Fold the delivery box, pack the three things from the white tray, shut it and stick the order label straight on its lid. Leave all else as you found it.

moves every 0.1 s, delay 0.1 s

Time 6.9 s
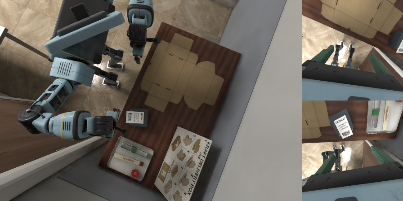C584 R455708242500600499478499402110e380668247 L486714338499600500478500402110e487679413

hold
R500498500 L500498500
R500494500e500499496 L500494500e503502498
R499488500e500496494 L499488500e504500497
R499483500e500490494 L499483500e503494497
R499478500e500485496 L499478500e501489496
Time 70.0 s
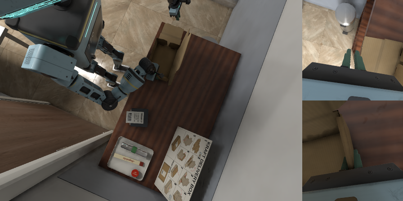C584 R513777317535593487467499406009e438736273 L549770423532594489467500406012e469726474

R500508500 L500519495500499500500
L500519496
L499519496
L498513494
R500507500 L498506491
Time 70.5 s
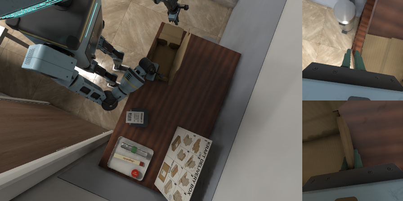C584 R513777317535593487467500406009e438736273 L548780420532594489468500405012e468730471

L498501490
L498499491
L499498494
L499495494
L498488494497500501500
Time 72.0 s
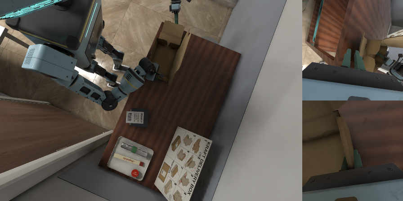C584 R513777317535593488467500406009e437736273 L545769411509558419480422441012e464734469

L496507486492501503500
L494509480499500500500
L492512475502500499500
L489511468504500499500
L491503470505500499500
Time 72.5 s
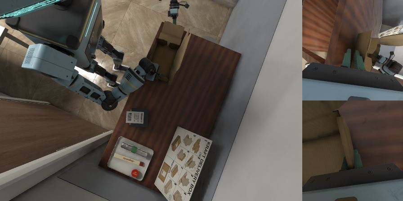C584 R513777317535593488467500406009e437736273 L542773401508555417481419444012e462738464

L493489476503500499500
L494479480502500499500
L493476478502500499500
L492475477502500499500e502501497
L493475478502500499500
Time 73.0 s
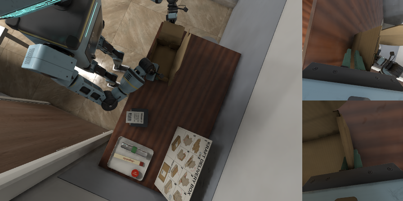C584 R513777317535593488467500406009e437736273 L538763390509560420480423440012e462738464

L495475481501500499500
L497478485
L497483488
L498490493
hold
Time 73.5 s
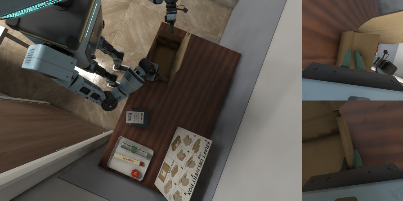C584 R513777317535593488467500405009e437736273 L535752383510560421479424439012e465737463

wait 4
L500500500
hold
hold
L500501499
hold
L500501500500500500540
L501505501500500500540
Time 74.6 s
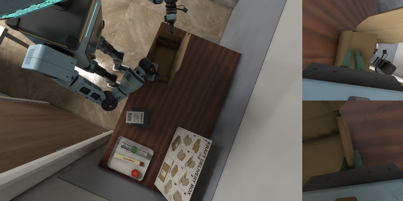C584 R513777317535593488467500405009e437735273 L535752383510560421479423439012e465737463

L501509502500500500540
L501510501500500500540
L501509500
L501507500
L500506499
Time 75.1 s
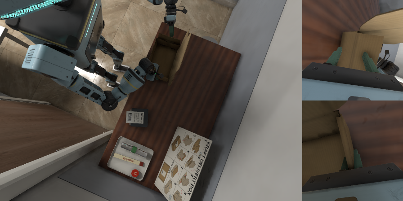C584 R513777317535593487467499405009e437735273 L535756383510560421479423439068e463738463

L498506492
L495505483
L494504479
L493504479
L494503482
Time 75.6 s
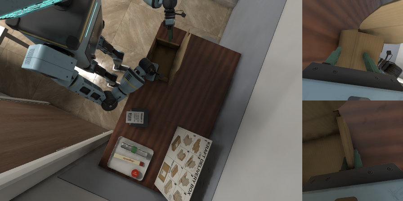C584 R513777317535593488467500405009e437736273 L533758377510560421479423439067e463740459

L496504485502501500500
L499504490508500497500
L501504493513499495500
L502504495517499493500
L502504497520499492500
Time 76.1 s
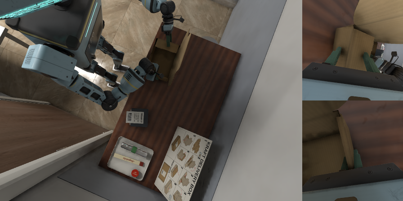C584 R513777317535593487467499406009e437735273 L532760371514570429476433430068e466740456

L502504498520499492500
L502505498519499493500
L501508498519499493500
L501510498520500493500
L500511498520500493500
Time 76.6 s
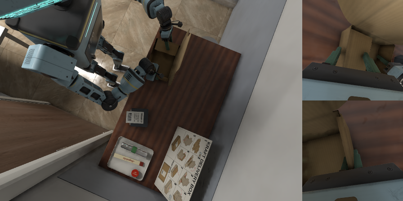C584 R513777317535593487467499406009e437735273 L532762370526587459470467411068e474737450

L500513498520500494500
L500510499513500497500
hold
L501502501501500500500
hold
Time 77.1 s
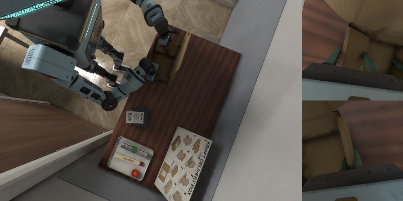C584 R513777317535593487467499406009e437735273 L532766369533592479468489406068e477737445

hold
hold
L503507507505500499468
L505512513510500497500
L504514511508500498500
